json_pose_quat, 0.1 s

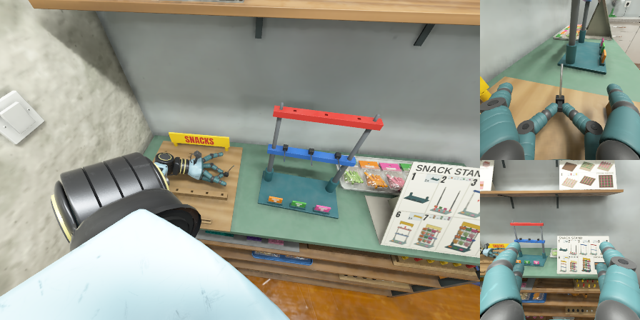R 331 -378 424, 74 67 -5, 67 -74 0, 112, tips 19 -66 131, 19 66 131, -19 66 131, -19 -66 131. L 367 468 53, 78 -52 -36, -56 -83 -1, 112, tips 18 75 127, 19 -75 127, -19 -10 131, -19 10 131. Base. Head 48 50. Camera 102 57 700, 43 48 -77, 74 -67 0
{"right": {"position": [0.331, -0.378, 0.424], "rotation": [0.246, -0.678, -0.261, -0.642], "gripper": 0.112, "thumb": [0.019, -0.066, 0.131], "index": [0.019, 0.066, 0.131], "middle": [-0.019, 0.066, 0.131], "ring": [-0.019, -0.066, 0.131]}, "left": {"position": [0.367, 0.468, 0.053], "rotation": [0.163, 0.787, -0.244, 0.543], "gripper": 0.112, "thumb": [0.018, 0.075, 0.127], "index": [0.019, -0.075, 0.127], "middle": [-0.019, -0.010, 0.131], "ring": [-0.019, 0.010, 0.131]}, "base": [0.000, 0.000, 0.000], "head": [0.839, 0.874]}

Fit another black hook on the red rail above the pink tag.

{"right": {"position": [0.330, -0.378, 0.424]}, "left": {"position": [0.367, 0.468, 0.048], "rotation": [0.162, 0.789, -0.243, 0.540], "middle": [-0.019, 0.005, 0.125], "ring": [-0.019, -0.005, 0.125]}}
